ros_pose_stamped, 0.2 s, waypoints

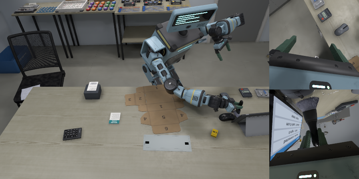R 761 -55 110, 42 83 -36, -89 45 0, 24. L 440 168 277, 41 30 -86, 16 -95 -26, 110. Base. Camera 1174 -1159 1169, -63 41 -66, 59 81 -6
right_pose: {position: {x: 0.7607, y: -0.0552, z: 0.1097}, orientation: {x: -0.432, y: 0.704, z: 0.297, w: 0.480}}
right_gripper: {position: 0.0238}
left_pose: {position: {x: 0.4404, y: 0.1681, z: 0.2767}, orientation: {x: -0.963, y: -0.051, z: -0.220, w: 0.145}}
left_gripper: {position: 0.1100}
base: {forward: 0.0000, left: 0.0000, turn_left: 0.000}

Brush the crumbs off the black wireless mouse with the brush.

right_pose: {position: {x: 0.7558, y: -0.0681, z: 0.0991}, orientation: {x: -0.430, y: 0.704, z: 0.298, w: 0.480}}
right_gripper: {position: 0.0003}
left_pose: {position: {x: 0.4402, y: 0.1676, z: 0.2769}, orientation: {x: -0.963, y: -0.051, z: -0.219, w: 0.146}}
base: {forward: 0.0003, left: 0.0003, turn_left: 0.000}
